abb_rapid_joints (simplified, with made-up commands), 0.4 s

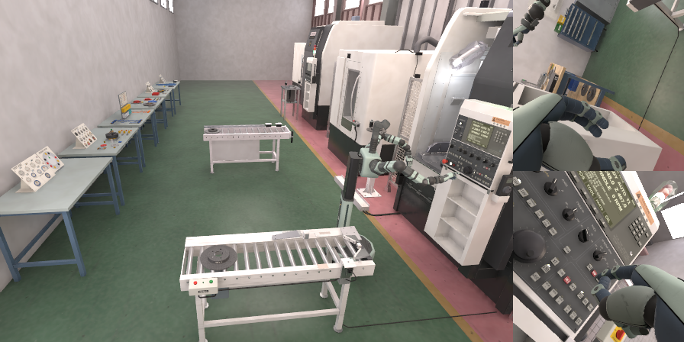R joints 156 56 -9 94 -44 17 -64, 621 -433 1299, 90 10 -42, 42 3 91, 0, tips 27 66 79, 24 93 102, 5 33 54, -8 32 49. L joints 136 54 39 100 30 -43 -120, 494 225 1122, 19 -8 -98, -1 100 -8, 34, tips 13 -16 104, 20 -62 105, 5 -62 106, -8 -34 55. Torso joints 827. Base. Camera -651 -2785 2307, -13 90 -41, 99 15 1
T_ROB_R: MoveAbsJ [156.0,56.5,-9.3,94.3,-44.4,17.2,-63.7], v10, fine, tool0;
T_ROB_R: g_MoveTo 0.0;
T_ROB_R: Set_thumb [27.1,65.7,79.5];
T_ROB_R: Set_index [23.9,92.6,102.3];
T_ROB_R: Set_middle [4.5,33.3,53.7];
T_ROB_R: Set_ring [-8.4,31.8,49.3];
T_ROB_L: MoveAbsJ [136.0,54.4,39.5,99.9,29.6,-43.1,-119.8], v10, fine, tool0;
T_ROB_L: g_MoveTo 33.5;
T_ROB_L: Set_thumb [12.7,-16.0,104.0];
T_ROB_L: Set_index [19.5,-62.1,105.4];
T_ROB_L: Set_middle [5.3,-62.1,105.5];
T_ROB_L: Set_ring [-8.2,-33.8,55.1];
Set_torso [826.6];
Set_base [0.0,0.0,0.0];

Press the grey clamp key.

Stop;
